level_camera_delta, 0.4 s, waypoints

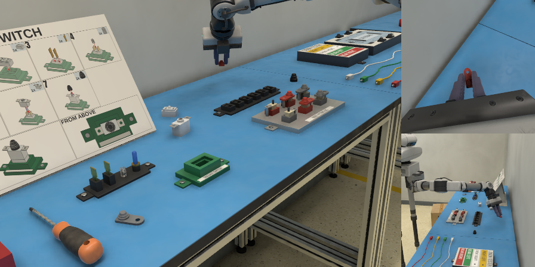R 46 297 1252, -2 80 60, 100 0 3, 17. Base. Camera 379, -2 40 92, 100 6 0

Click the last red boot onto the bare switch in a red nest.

R521499432499432500498 B500500500
